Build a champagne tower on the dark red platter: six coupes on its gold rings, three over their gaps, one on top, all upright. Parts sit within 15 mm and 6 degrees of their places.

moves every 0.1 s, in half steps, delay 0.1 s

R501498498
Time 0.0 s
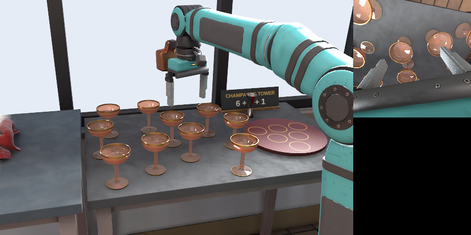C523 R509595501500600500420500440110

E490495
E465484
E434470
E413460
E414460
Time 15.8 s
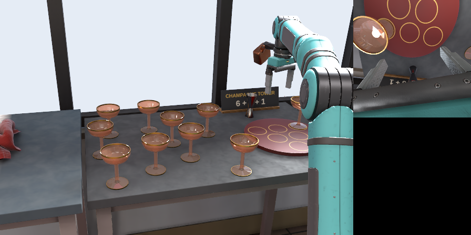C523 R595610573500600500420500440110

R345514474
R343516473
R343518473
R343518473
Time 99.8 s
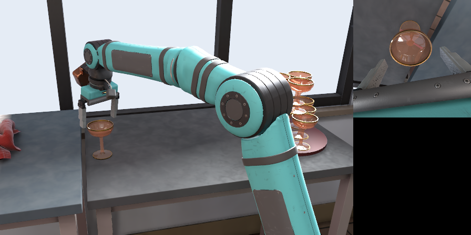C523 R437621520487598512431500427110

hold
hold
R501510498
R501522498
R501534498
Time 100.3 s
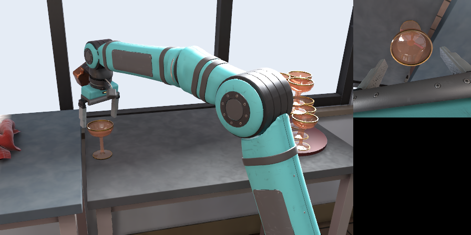C523 R437621520487598512431500427110

R503536497
R503530497
R503518500
R503510500
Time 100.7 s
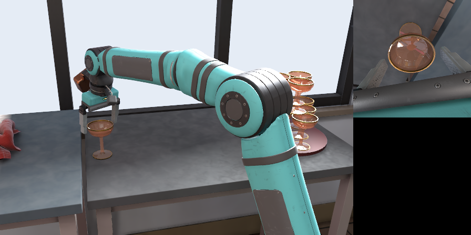C523 R437627520487598512431500427110

R503504500498500499470
R501502498
R501500498
R501500499
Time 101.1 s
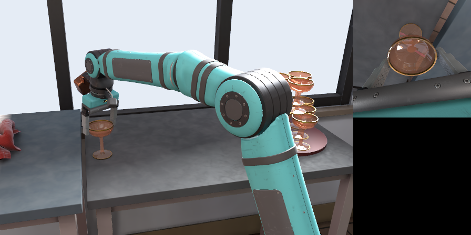C523 R437628520488599512431500427083

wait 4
R503488500
R507474501
R527452505
R554436511
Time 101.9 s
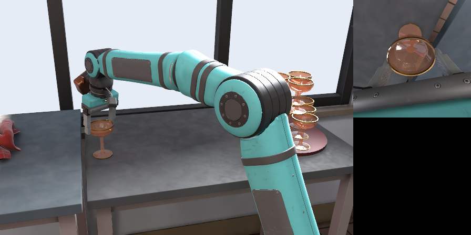C523 R437626520488599512431500427083

R588424519
R612422525
R626422529
R634426530
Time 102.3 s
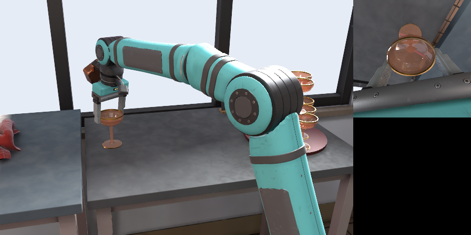C523 R450616523488599512431500427083

R638428532
R638430531
R639430530
R641432531
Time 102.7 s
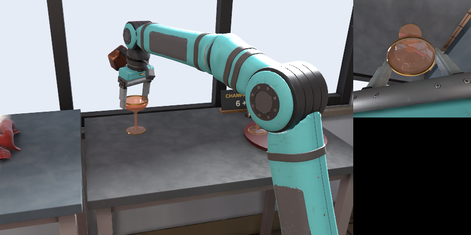C523 R471605528487599511431500427083

R641432531
R641436531
R641436531
R641436531
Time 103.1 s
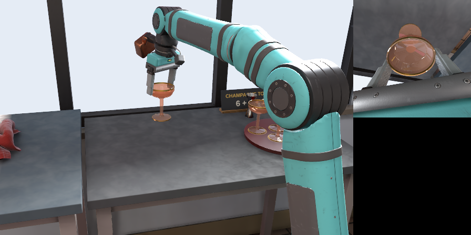C523 R490596532487599512431500427083

R641436531
R641436531
R641438531
R641436531
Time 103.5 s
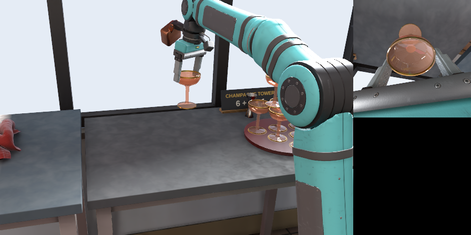C523 R511587538487599511432500427083

R642438530
R641438531
R642440530
R641440531
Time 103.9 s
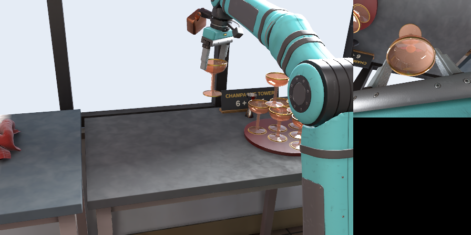C523 R533578543487599512431500427083

R642442533
R644442531
R644444531
R644444531
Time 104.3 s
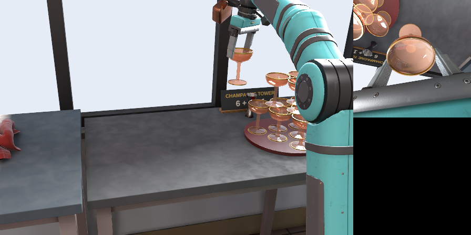C523 R558568549487599512431500427083

R644448531
R644450531
R642454530
R639460530
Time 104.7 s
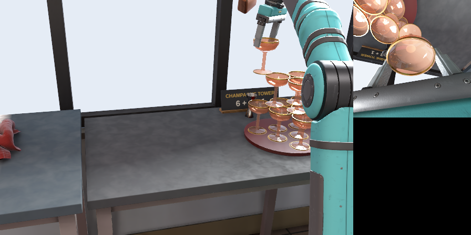C523 R580560554487599512431500427083

R626472526
R607486520
R576500514
R547508507
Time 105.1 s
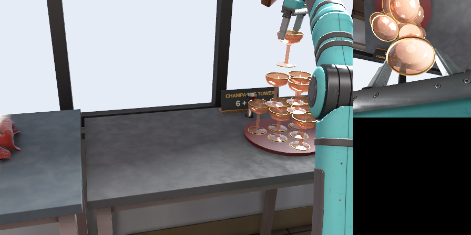C523 R599557559487599512431500427083

R526508501
hold
hold
hold
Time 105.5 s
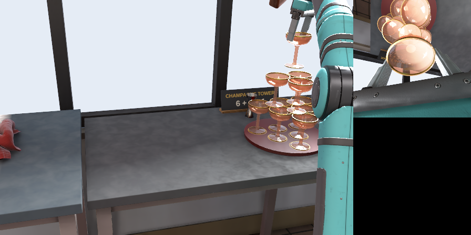C523 R604558560488599512431500427083

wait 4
R497496495
hold
hold
hold
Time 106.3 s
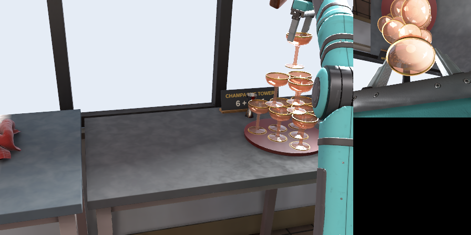C523 R603558560488599512431500427083

hold
R498512496
R498528496501500501500
R498540496
R500540497
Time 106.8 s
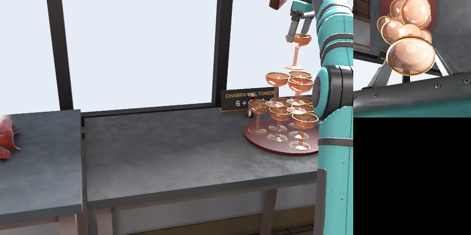C523 R603560560488599512431500427083

R500534497
R500528497
R500516497
R500508494
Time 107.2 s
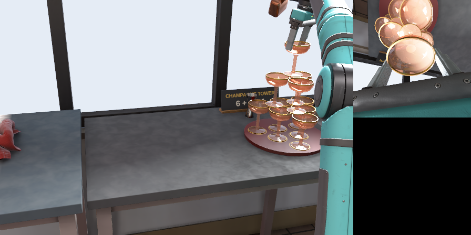C523 R603567560487598512431500427083

hold
R500500497500500500527
hold
hold
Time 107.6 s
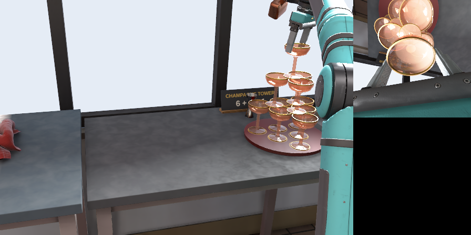C523 R603568560487598512431500427106

hold
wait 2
R498484496
R500470494
R499444489
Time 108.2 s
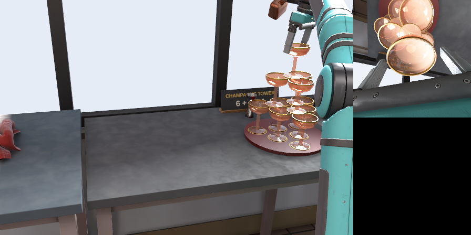C523 R603568560487598512431500427110

R499426477
R497420452
R494426425
R493444396
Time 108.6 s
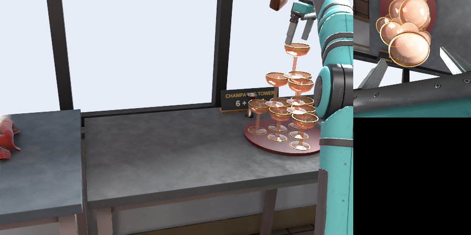C523 R603557556487598512431500427110

R491460377
R491474377
R492484391
R493490417
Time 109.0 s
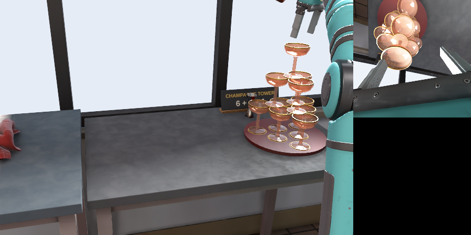C523 R602551539487598512431500427110

R495494442
R496494465
hold
hold
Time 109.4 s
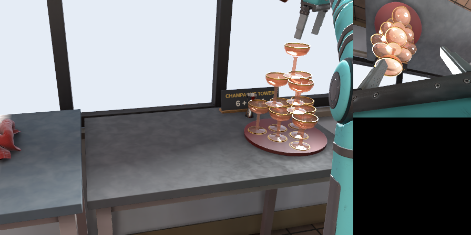C523 R601550530487598512431500427110

hold
hold
hold
hold
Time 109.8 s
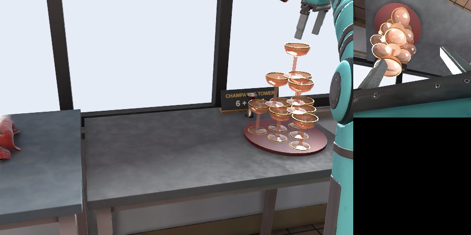C523 R601550530487598512431500427110

hold
hold
hold
hold
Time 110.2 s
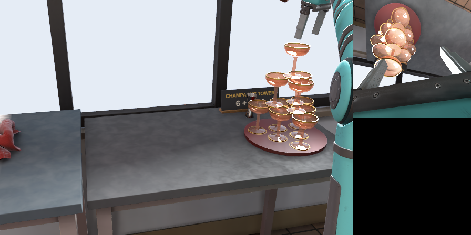C523 R601550530487598512431500427110

done
